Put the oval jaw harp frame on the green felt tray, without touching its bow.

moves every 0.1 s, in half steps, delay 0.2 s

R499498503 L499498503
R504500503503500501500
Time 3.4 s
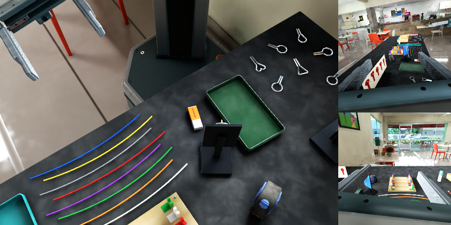C562 R453604334557507418419516444128e403648458 L616608384433511427426498567128e611636492

R513504502511502503482
R532510500524504507500
R553518500541508512481
R573528501553512517500 L498498501
R587532500560514522482
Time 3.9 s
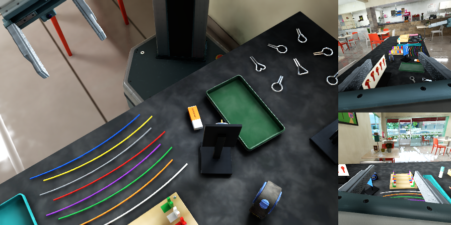C562 R458606334556519419417520448091e408648452 L616608384433511427426497567128e611636492

R599536502562516525500
R609538506558518527482e586456350
R615542510552520528500e563442358
R618542510546520529481e542430365
R618544510535520526500e514416369
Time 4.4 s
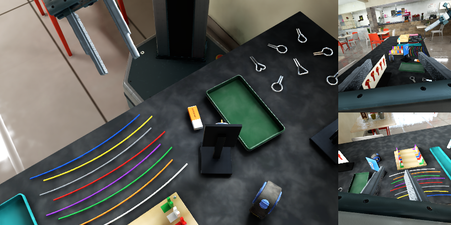C562 R480615334540559430408523467055e425642424 L616608383433511427426497567128e611636492

R616548507525520525500e498402368
R612552504514520522500e492390370
R610554501504520520500e504382375
R605560495495520516500e520376384
R598564487489522513500e539370394
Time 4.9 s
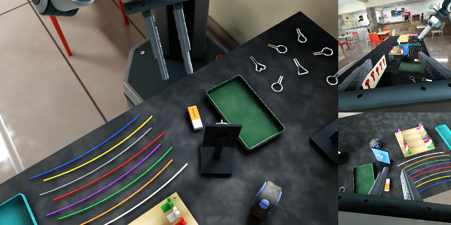C562 R505625335516576437401509486036e427622396 L616608384433511427426497567128e611636492

R581566478484520509500e551378410
R559562470481520506500e554392429
R535550469483514502500e545416450
R518534474487510501500e533440468
R505520484493506499500e517464481
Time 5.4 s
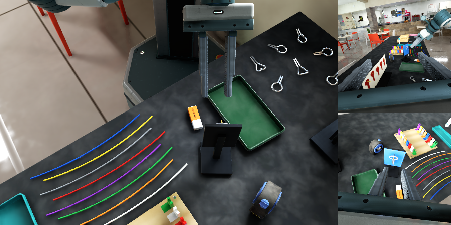C562 R521638330499568427400500501036e437598378 L616608384433511427426497567128e611636492

R501510493e509482491
hold
hold
hold
hold
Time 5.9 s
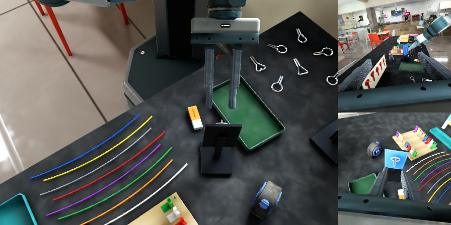C562 R522641327497566425400500504036e439593376 L616608384433511427426497567128e611636492

hold
R497496504
R496496505
hold
R497498504
hold
R499498503
hold
R498498501
R499504494e501492497
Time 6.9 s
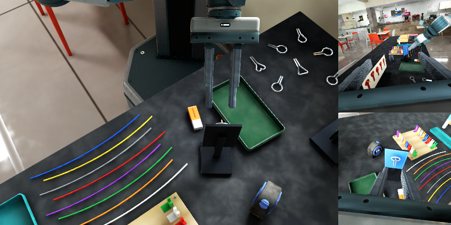C562 R522641328497566425400500504036e439593376 L616608384433511427426497567128e611636492

R498512485500498500500e501484493
R498524471e503474489
R498532463500496500500e504468486
R497532461e507462484
R498528467e510464485
R498518476e511466487
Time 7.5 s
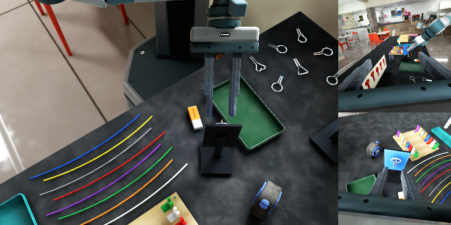C562 R522645322498566425400500503036e439588373 L616608384433511427426497567128e611636492

R499512487e510472490
Re508482493
R497502499
hold
hold
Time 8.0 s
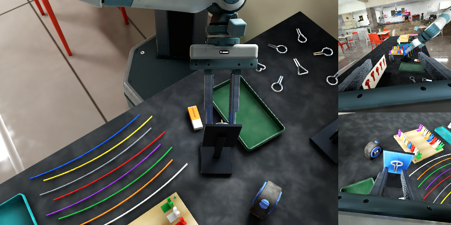C562 R522649318498566425400500502036e441583371 L616608384433511427426497567128e611636492

hold
R498496501500500500471
hold
hold
R499498503
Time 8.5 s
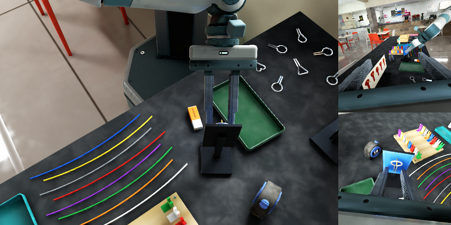C562 R522649318498566425400500502008e441583371 L616608384433511427426497567128e611636492

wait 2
R497494504e503488496
R497492504e508480493
R499490507e507474492
R499492514e508478493
R500494525e507486496
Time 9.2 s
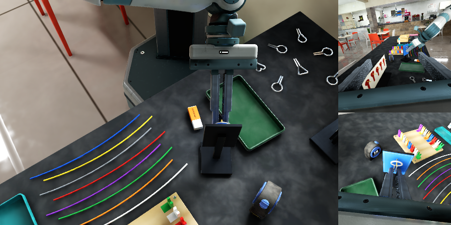C562 R522649318498566425400500502008e441581371 L616608384433511427426497567128e611636492

R499496535e506494499
R499498539e506496499
R498498538e510490497
R498498526e510490497
hold
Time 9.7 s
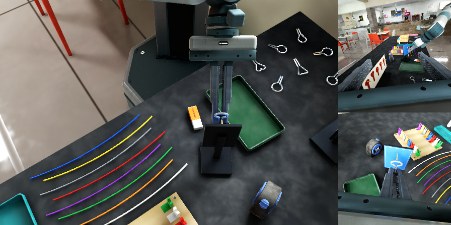C562 R522648324499566425400500502008e442578370 L616608384433511427426497567128e611636492

hold
hold
R501498506503506494500
R505496513509512488500
R511498524517522477500
R518498533525530466500
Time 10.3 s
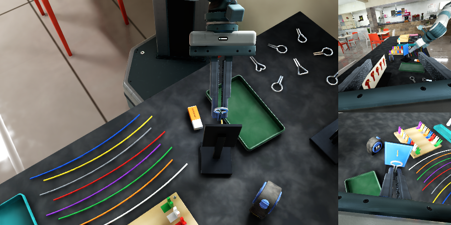C562 R522648326498567425400502504008e443578370 L616608384433511427426497567128e611636492

R522500540530536458500
R526500543532540455500
R528502539533542452500
R530504538533544452500
R531506535535544451500e491550521
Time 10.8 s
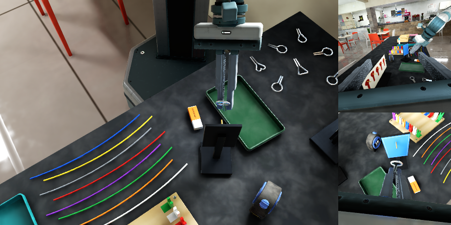C562 R527648333502580440407524529008e441586372 L616608384433511427426497567128e611636492

R531508535535542451500e489550522
R531512531535542451500
R531514531533542452500
R531516526533542452500
R529520523535542451500
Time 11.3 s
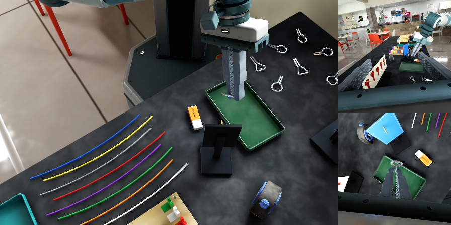C562 R534650340516590460435540564008e438598378 L616608384433511427426497567128e611636492

R525524520535542451500
R523526517535542451500
R519530514533544452500
R516532512535544451500
R515536510535542451500
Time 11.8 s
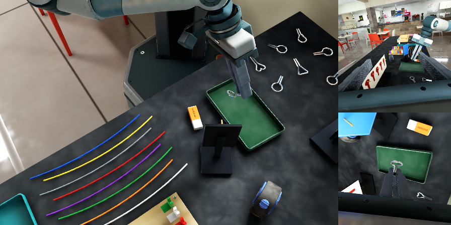C562 R540655344538589475473537589008e434613388 L616608384433511427426497567128e611636492

R510536506535542451500e476570568
R505538502533544452500
R503538501532542455500
R498538501525534463500
R497534499519524471500
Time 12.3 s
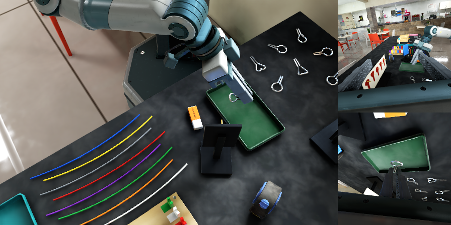C562 R543662346558579481509517598008e430625399 L616608384433511427426497567128e611636492

R498526501
R498516501
R498508501
R498502501500502500500
hold
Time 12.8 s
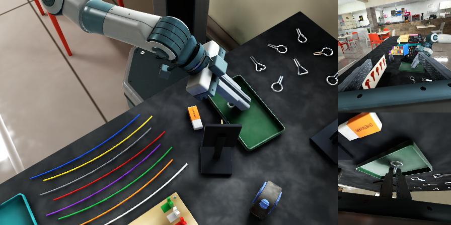C562 R543669345569569480527500596008e428634409 L616608384433511427426497567128e611636492

hold
hold
R497498504500500500514
hold
hold
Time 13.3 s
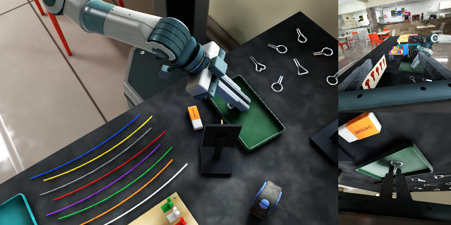C562 R543670345569570480528500596013e429634410 L616608384433511427426497567128e611636492

hold
R498496501500500500503
R498486501
R495470503499500498518
R482446508e495502503
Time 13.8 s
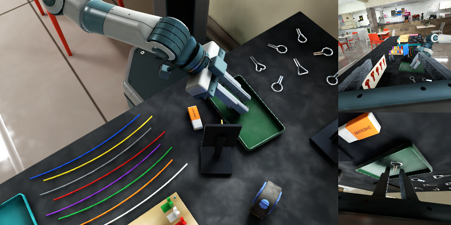C562 R542670345569570480528500596025e428634410 L616608384433511427426497567128e611636492

R466424512500500500518e484502504
R448410517e481506511
R437410519500500500508e478506514
R443426518e476504511
R458448514e479498503
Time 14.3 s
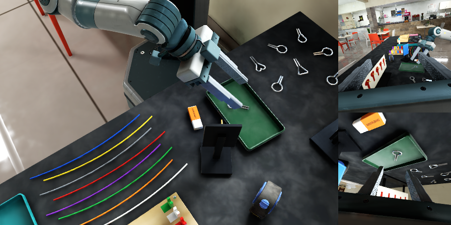C562 R535655347569569479529500596070e425635411 L616608384433511427426497567128e611636492

R475472509e486496499
Re495496498
R496494505
hold
hold
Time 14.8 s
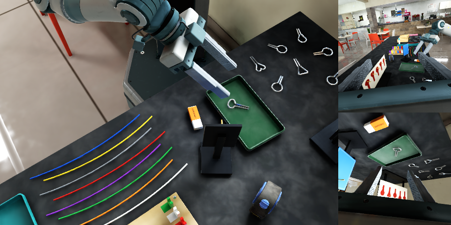C562 R530648349569569479528500596070e422635412 L616608384433511427426497567128e611636492

hold
hold
hold
hold
hold
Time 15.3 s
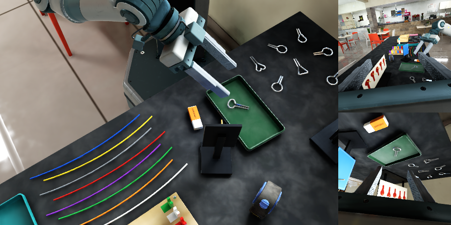C562 R530648349569569480528500596070e422634412 L616608384433511427426497567128e611636492

hold
hold
hold
hold
hold
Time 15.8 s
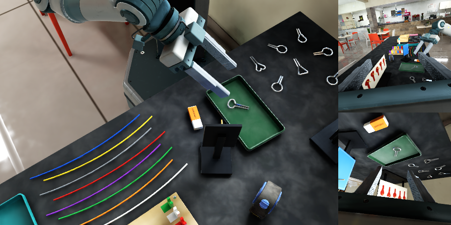C562 R530648349569569480528500596070e422634412 L616608384433511427426497567128e611636492

done
